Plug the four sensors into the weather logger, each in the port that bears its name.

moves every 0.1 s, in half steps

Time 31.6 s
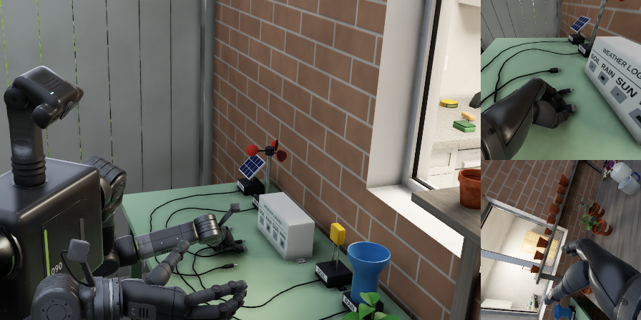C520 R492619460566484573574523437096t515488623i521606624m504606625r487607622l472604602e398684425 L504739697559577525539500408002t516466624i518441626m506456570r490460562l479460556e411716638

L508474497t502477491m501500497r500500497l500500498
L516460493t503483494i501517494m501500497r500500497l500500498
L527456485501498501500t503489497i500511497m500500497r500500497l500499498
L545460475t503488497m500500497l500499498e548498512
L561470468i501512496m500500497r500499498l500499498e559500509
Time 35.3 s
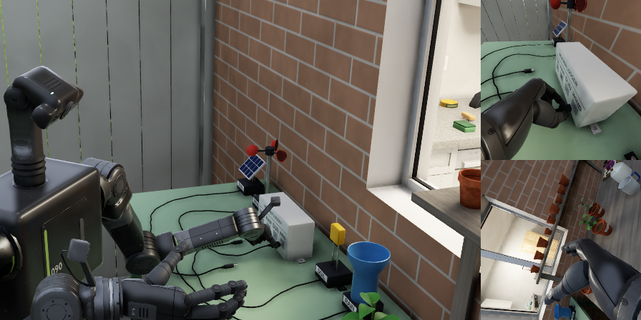C520 R492619460566484573575523437096t515488623i521606624m504606625r487607622l472604602e398684425 L532729690559577524538500407002t516465624i517440626m507455563r490457556l478458551e439713640

Lt506464482i507537479
L510498499
L513500499
L516500499
L516500499
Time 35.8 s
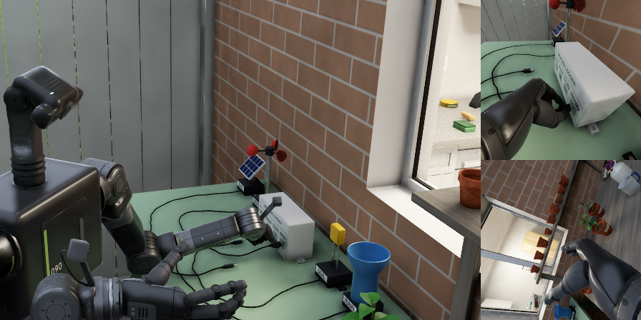C520 R492619460566484573575523437096t515488623i521606624m504606625r487607622l472604602e398684425 L534729690559577524538500407002t516464624i515440626m507455563r490457556l478458551e440713640

L518500499
L523500497
L524500496
L525500497
L524502496t504465482i508538479
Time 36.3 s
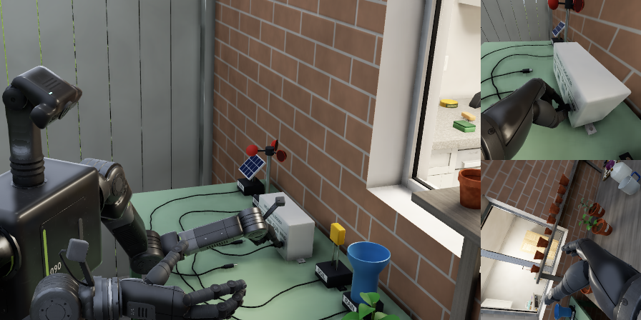C520 R492619461566484573575523437096t515488623i521606624m504606625r487607622l472604602e398684425 L535729690558577525539501408001t515463624i515439626m507455563r490457556l478458551e442713639

L523502494
L525502494
L524502496e508494506
L520502500
L516502504
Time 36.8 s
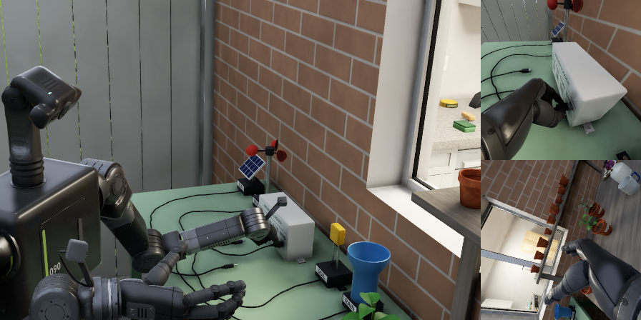C520 R492619460566484573575523437096t515488623i521606624m504606625r487607622l472604602e398684425 L536729689558577525539501408000t512459622i515436627m507455563r490457556l478458551e444712640

L508502503
L500502503
L496502504
L492502503
hold
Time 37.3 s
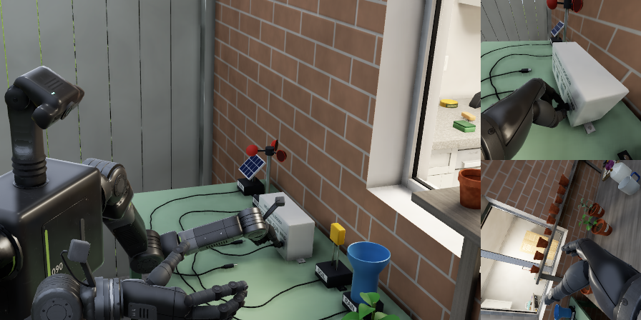C520 R493619460567484573574523437096t515488623i521606624m504606625r487607622l472604602e398684425 L536729689560577524537500407000t514461623i515437626m507455563r490457556l478458551e441713640

hold
hold
L499500501t503477489i505530487
Lt501493498i501509498
L500498503t500500499i500499500
Lt500500499i499498500
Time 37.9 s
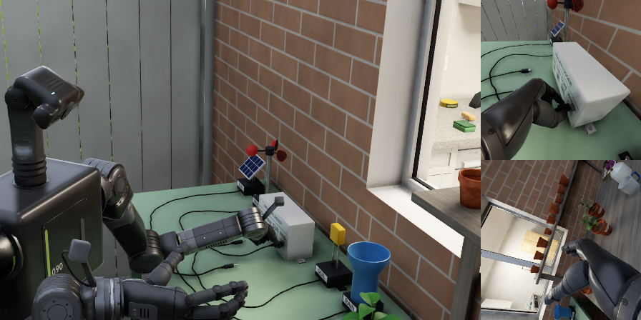C520 R493619460566484573574523437096t515488623i521606624m504606625r487607622l472604602e398684425 L535729690559577524537500407003t514463624i516437627m507455563r490457556l478458551e441713640

Lt500500499i499497500
L500494500t500500499i499497500
L496480499t501506500i500495499m500500502r500501502l500501501
L490464496t501509501m500502504r500502504l500501504
L469454486t502509501i500498499m500503505r500503505l500501503
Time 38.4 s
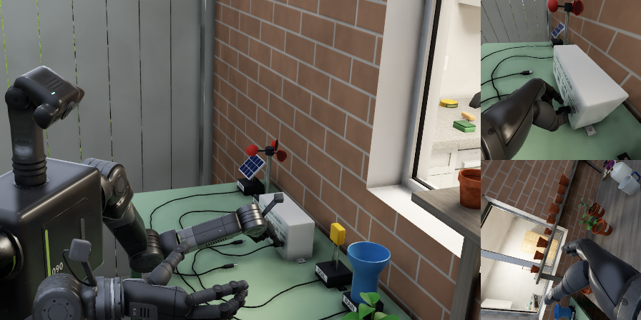C520 R493619461566484573574523437096t515488623i521606624m504606625r487607622l472604602e398684425 L534726690559577524537500407011t514470623i515431626m507456565r490458558l478459552e441712641

L449454474500502497500t501505501m500501507r500501506l501501505e458506505
L427468463501502496500i500501500m500500506l500500503e431516495
L411486456503502494500m499498504r500500504l500500503e412522483
L405502453503500494500t500499500m500500502e401522471
L405508453501500493500m500500502r500500502l500500502e396518466
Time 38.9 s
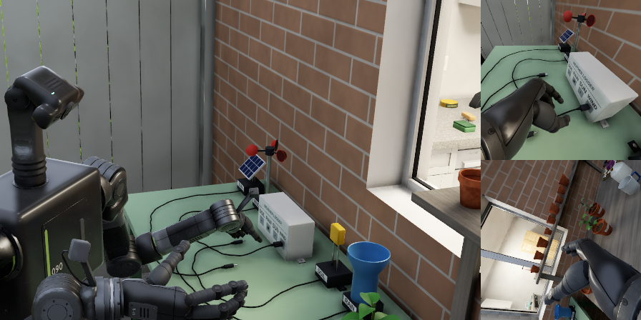C520 R493619461566484573575523437096t515488623i521606624m504606625r487607622l472604602e398684425 L516720681563574524536500407016t515475624i515431626m506457572r490460565l478460557e423716638

L405514453501500493500m500500502r500500501e390512460
L405516453503502494500e389504456
L410514454503502494500l501501501e384486471
L414516456503502494500e383462501
L428514464503500494500e399452518
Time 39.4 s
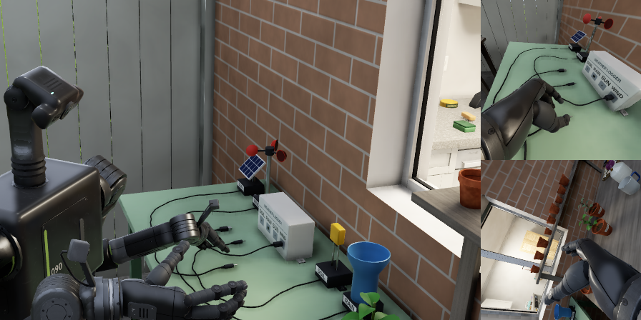C520 R492619460566484573575523437096t515488623i521606624m504606625r487607622l472604602e398684425 L492723669567570525535500406015t515474624i515431626m506457574r490460566l479461559e394714631

L445514473501500496500e424454517
L470508484e458472508
hold
hold
hold
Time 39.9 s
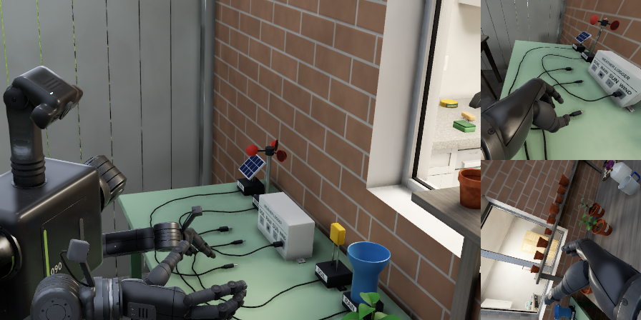C520 R492619460566484573574523437096t515488623i521606624m504606625r487607622l472604602e398684425 L485725665569568526535500406015t515474624i515431626m506457574r490460566l479461560e384708633

hold
hold
hold
L503502500
hold
hold
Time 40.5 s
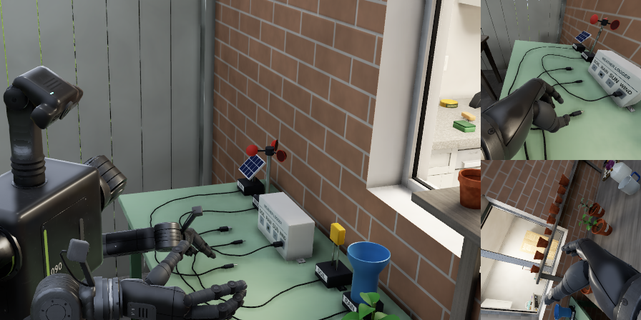C520 R492619460566484573574523437096t515488623i521606624m504606625r487607622l472604602e398684425 L485725665568568526535500406015t515474624i515431626m506457574r490460566l479461560e384708633

hold
Lt500501500i500499500
Lt500509502i499490502
Lt500522502i499476501
Lt500532499i500469498
Lt500529497i501474496
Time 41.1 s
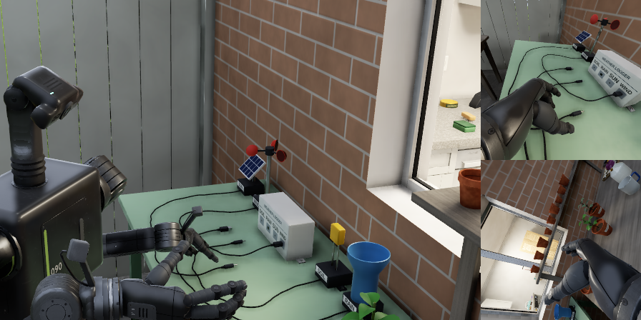C520 R492619460566484573574523437096t515488623i521606624m504606625r487607622l472604602e398684425 L485725665568568526535500406055t515500626i515404626m506457574r490460566l479461560e384708633

hold
hold
hold
hold
L508502503499500504500t500498501i499509502
L516504507496498510500t500492501i499515502
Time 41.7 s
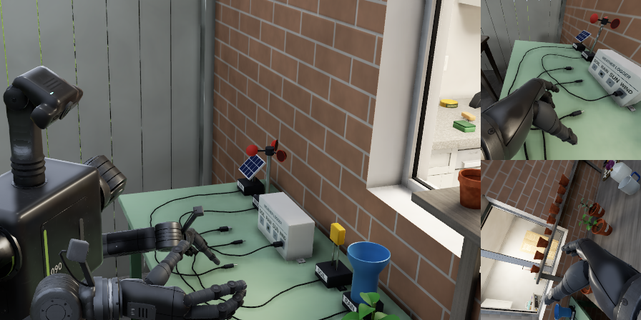C520 R492619460566484573574523437096t515488623i521606624m504606625r487607622l472604602e398684425 L485725666567570525535500406068t515511623i515400625m506457574r490460566l479461560e385708634

L520506509494498511500t500489501i500517496
L521506507494498511500t500487501i500512492
L518506507496498513500i501511485
L520504509496498513500i501511487
L518506507494498511500t500499497i501510491
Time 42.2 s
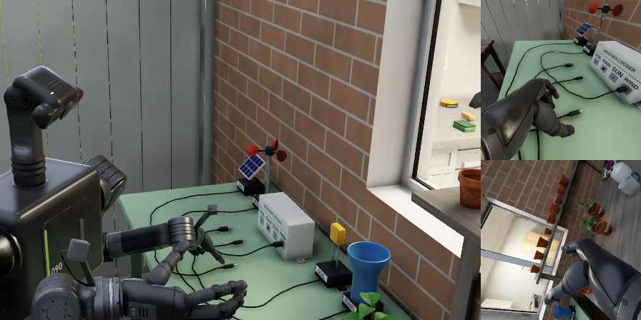C520 R492619460566484573574523437096t515488623i521606624m504606625r487607622l472604602e398684425 L490727668559577523537500407042t515497625i516423609m506457574r490460566l479461560e394711637

L518506507494498511500t500495493i501510497
L518506507496498513500t501490485i501506499
L518506507497498511500t501489484i501505500e537502517
L518508507496498510500t501490488i501504500e534500517
L518508507494498511500t500490495i500503500
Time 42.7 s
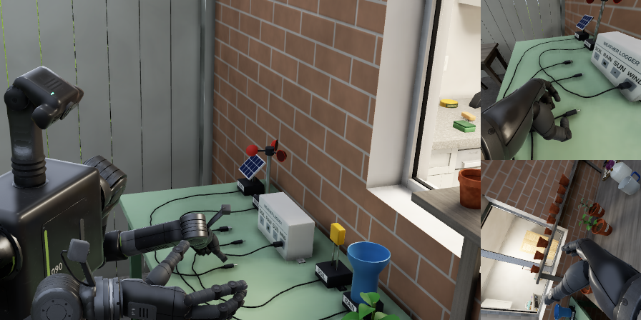C520 R492619460566484573574523437096t515488623i521606624m504606625r487607622l472604602e398684425 L494730670551584521539499408023t516482607i518433608m506457574r490460566l479461560e403712641

L518508507494498511500t501490498
L517508506496498513500t500499499i500503499
L517510506496498513500t501495498i502509496m500500498r500500498l500500498
L516510504496498513500t500498500i500500501m500499500r500500501l500501500
L513512504496498510500i499497501m500500501r500500501l500500501
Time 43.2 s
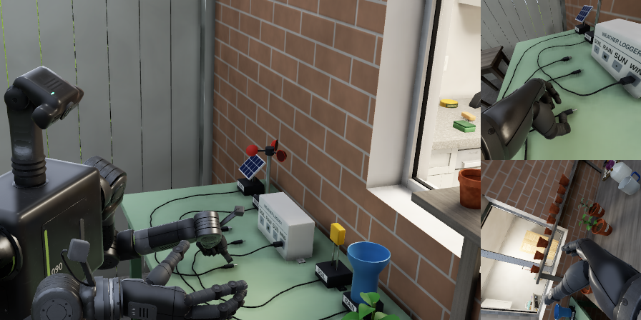C520 R493619460566484573574523437096t515488623i521606624m504606625r487607622l472604602e398684425 L497733671541589518541500409012t517474606i518437607m506456574r490460566l479461559e412713643

L510514504496498510500t500498501i499495502m500500501l500500501
L507516501494498511500
L504516501494498511500
L503522500
L503526500500500503500
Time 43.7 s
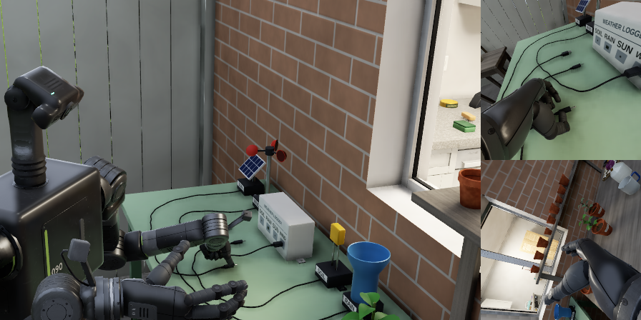C520 R493619461566484573574523437096t515488623i521606624m504606625r487607622l472604602e398684425 L498738672534593515542499409012t517472606i518434608m506456574r490460566l479461560e416713643

L503530500
L504528501e497500497
L506524500e499500499
L503518500e499500499
L501510499
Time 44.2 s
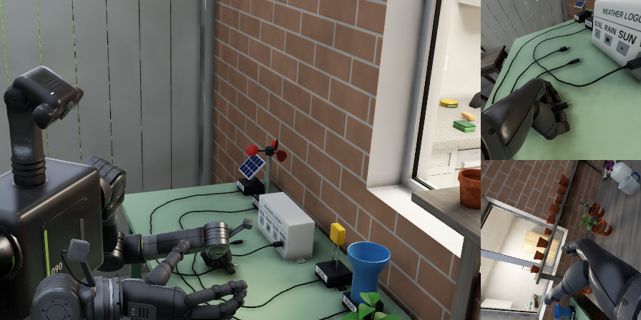C520 R492619460566484573574523437096t515488623i521606624m504606625r487607622l472604602e398684425 L499743672534593516542500409012t517472606i518434607m506456574r490460566l479461560e416714642

hold
Lt500501501
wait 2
Lt500496501i500504501
hold
Li500505501
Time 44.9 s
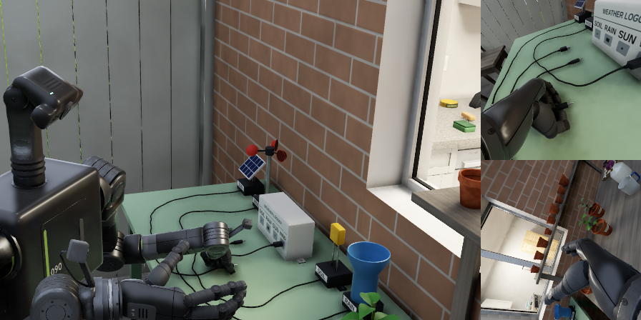C520 R492619460566484573574523437096t515488623i521606624m504606625r487607622l472604602e398684425 L499743672534593516542500409008t518469606i518437608m506457574r490460566l479461560e416714642

Lt500497500i501505500
Li501505500
Li500505500
Lt499498500i500504500
Li499500501
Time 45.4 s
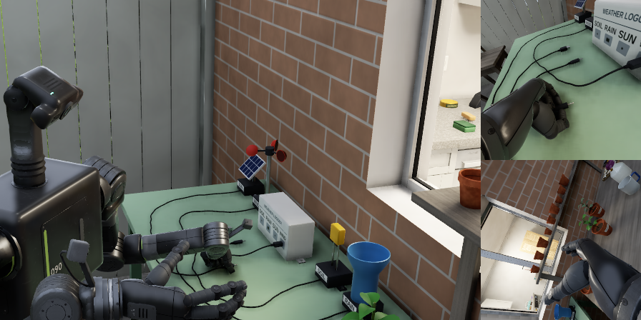C520 R492619460566484573574523437096t515488623i521606624m504606625r487607622l472604602e398684425 L499743672534593516542500409003t518467606i518442607m506457574r490460566l479461560e416714642

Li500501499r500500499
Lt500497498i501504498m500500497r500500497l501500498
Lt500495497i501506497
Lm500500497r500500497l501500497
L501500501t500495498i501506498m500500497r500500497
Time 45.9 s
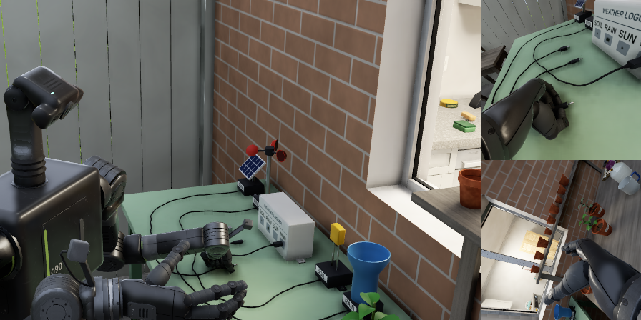C520 R492619460566484573574523437096t515488623i521606624m504606625r487607622l472604602e398684425 L499744672534593516542500409000t518465605i519443606m506456571r490460563l479461557e416714642

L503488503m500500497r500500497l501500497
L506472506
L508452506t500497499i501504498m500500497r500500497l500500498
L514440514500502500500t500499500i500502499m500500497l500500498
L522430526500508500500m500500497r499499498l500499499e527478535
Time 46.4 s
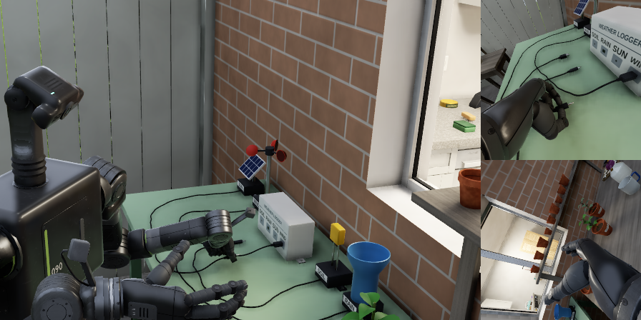C520 R493619461566484573574523437096t515488623i521606624m504606625r487607622l472604602e398684425 L500735674534593515542500409001t518465606i519443607m506456567r491460559l479461554e419713644

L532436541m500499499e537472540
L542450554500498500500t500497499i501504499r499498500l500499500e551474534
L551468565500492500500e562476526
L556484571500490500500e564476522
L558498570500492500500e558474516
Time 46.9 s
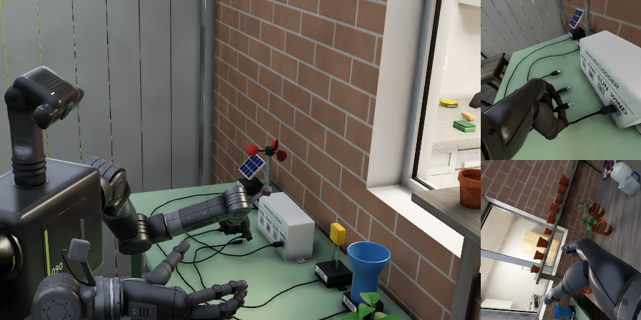C520 R493619461566484573574523437096t515488623i521606624m504606625r487607622l472604602e398684425 L513725690533593516544499410002t518466606i519444608m506455566r490458559l479460553e432706652

L556510565t500496498i500504498r500500499e555476513
L552522555501496499500t500495498i500505497m500500499r500499498l500499499e547480507
L544532538t501494497m500500498l500499498
L535534524i501506497r500499498
L524532513t501493497i501507496m500500498
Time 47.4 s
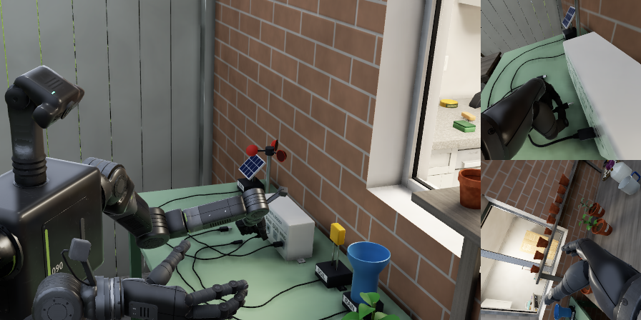C520 R493619461566484573574523437096t515488623i521606624m504606625r487607622l472604602e398684425 L524732702533593516546499411001t518466606i518444608m507455564r490457557l478459552e443702654

L513520504
L504508499i501506497
Lt500496498i501504498
Lt500497499m500500501
Lm500500502r500500501l501500501
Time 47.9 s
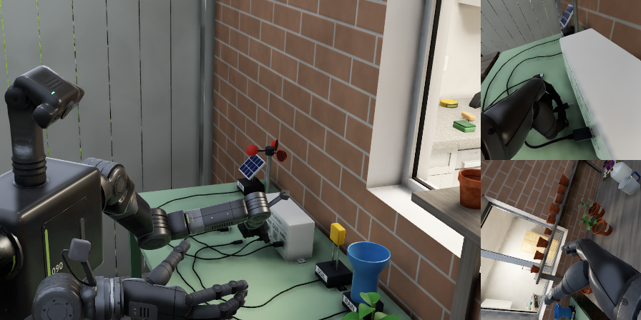C520 R493619461566484573574523437096t515488623i521606624m504606625r487607622l472604602e398684425 L525734702534593517546500411001t518466606i519444608m507455563r490457556l478459551e445702653

hold
Lm500500502r500501502
hold
L499496496
hold
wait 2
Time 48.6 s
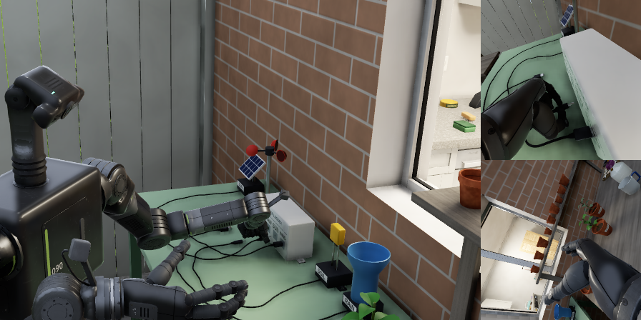C520 R493619461566484573574523437096t515488623i521606624m504606625r487607622l472604602e398684425 L525734702534593517546500411001t518466606i519444608m507455566r490458558l479459552e445702653

L501498501500506500500t501495498i501505498
L504498504500514500500i501505497m500500499r500499499
L507496507501520501500t501494498m500500498r500499498l500500499
L510496507500518500500
L511496506
